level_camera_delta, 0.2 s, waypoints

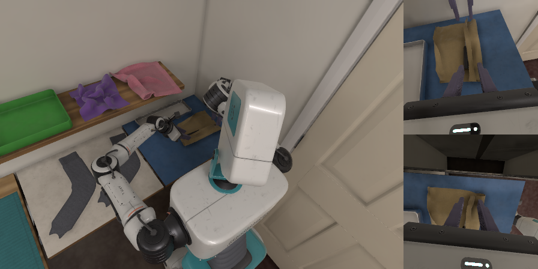R 198 969 898, 1 100 1, 56 0 -83, 36. L 32 967 777, 54 74 39, 58 0 -81, 36. Base. Camera 1020, 9 77 63, 99 -12 0

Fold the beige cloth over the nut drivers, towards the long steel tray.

R500500500500500500500 L500500500500500500500 B500500500
